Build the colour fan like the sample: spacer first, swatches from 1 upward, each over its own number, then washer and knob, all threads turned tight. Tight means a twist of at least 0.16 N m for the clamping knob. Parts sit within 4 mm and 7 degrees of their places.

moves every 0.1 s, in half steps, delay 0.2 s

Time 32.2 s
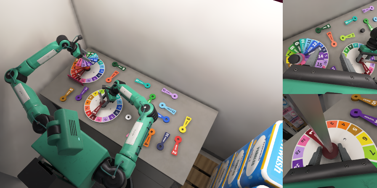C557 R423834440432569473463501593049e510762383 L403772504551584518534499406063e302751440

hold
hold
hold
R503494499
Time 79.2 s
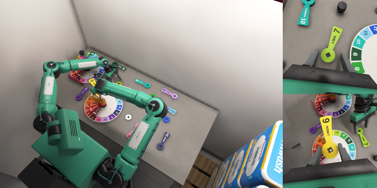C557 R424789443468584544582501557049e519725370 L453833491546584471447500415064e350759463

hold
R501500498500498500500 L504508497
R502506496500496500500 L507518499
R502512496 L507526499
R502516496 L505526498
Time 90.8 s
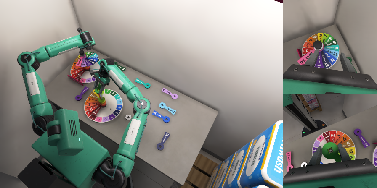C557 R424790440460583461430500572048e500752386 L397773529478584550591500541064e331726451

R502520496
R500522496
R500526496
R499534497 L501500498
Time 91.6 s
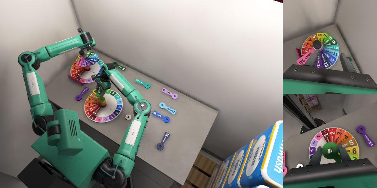C557 R424806440460583461430500572048e501761386 L399775530478584549591500541064e333727452

R502552496 L575580529500496500500
R502532496 L584588533500494500500
R502514496 L586592534500492500500
R502504496501498498516 L580596531502492501500e614550523
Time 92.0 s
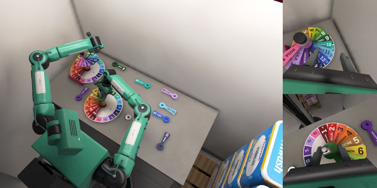C557 R423817440460583461430500572048e501767386 L413791537476584548590500544064e350732459

L573602528503494499500e609560519
L563608525501494498500e604566512
R499496497 L548606520501494498500
R501494498 L539596515502494501500
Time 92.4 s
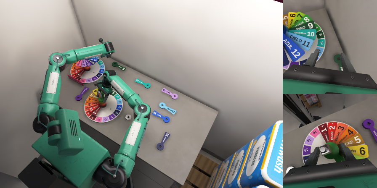C557 R424818440461583461430501571064e501767386 L427810543473584547587500549064e367740462

R509488504 L532578512
R522478513 L530558508
R553472520502504501500 L521536506501500498500
R580470522502508501500 L516520504
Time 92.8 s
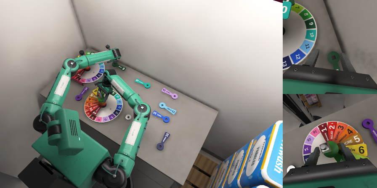C557 R426816442461583461430501571064e500766386 L436830547471584546586501552064e385755462

R608480516500516500500 L509506500
R619494508500526500500
R619504499500534500500e587502456
R614508495500538500500e590500446
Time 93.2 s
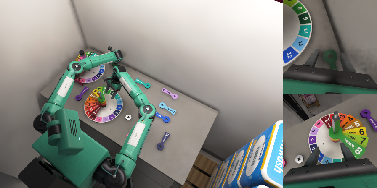C557 R443813445458583464436500577064e508764383 L438834548472584546586500552064e389758462

R611512493500542500500 L497496496
R611516493500544500500
R611514493502542501500
R613516489503542499500
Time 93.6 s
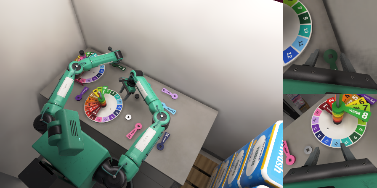C557 R467815445449583478460500592064e527765372 L438834548472584546586500552064e388759462

R611518489501544498500
R610518490500544500500
R610520490500542500500
R613520489500542500500
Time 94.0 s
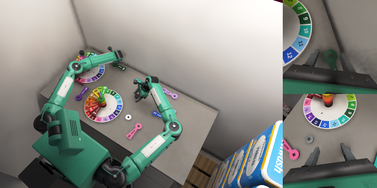C557 R493820444445584497495500600064e546767354 L438834548472584546586500552064e388758462

R613524489500542500500
R611526489500542500500e531510446
R606528490501534498500e522508460
R600526492501526498500e513510473
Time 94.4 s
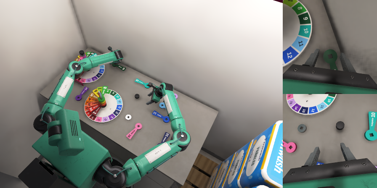C557 R517825442447584514525500597064e555769341 L438834548472584546586500552064e388758462

R584528493500516500500e504516487
R565524495500510500500
R542522496
R523512498
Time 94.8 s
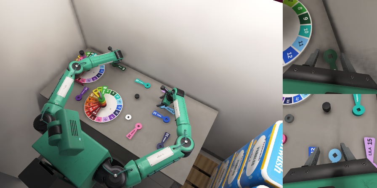C557 R535831441449584521538500592064e557771336 L438833548472584546586500552064e388758462

R510506498
hold
hold
hold
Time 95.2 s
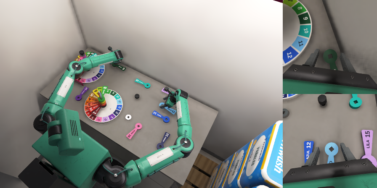C557 R538833441450584521539500592064e557773337 L438833548472584546586500552064e388758462

hold
hold
R496496498
hold
R496498498
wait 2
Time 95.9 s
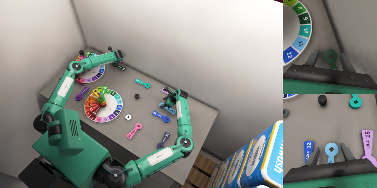C557 R538833441450584521539500592064e557772337 L438833548472584546586500552064e388758462

L502508501
L504518502
L504528502
L502528501
L499522497
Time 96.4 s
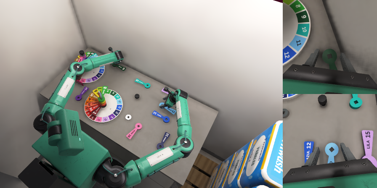C557 R538833441450584521539500592064e557773337 L439836548472584546586500552064e390760461

L499514497500500500496
hold
L499500497
L497500496
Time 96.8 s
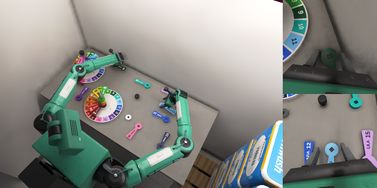C557 R538833441450584521539500592064e557773337 L439841549472584546586500552060e392764461

L497500496500500500481
hold
hold
hold
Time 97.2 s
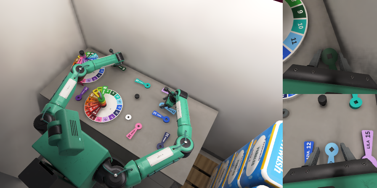C557 R538833441450584521539500592064e557773337 L440841549472584546586500552049e392764461

L496496496
L496484491
L496468485500504500500
L496446464500514500500
L490436444500528500500
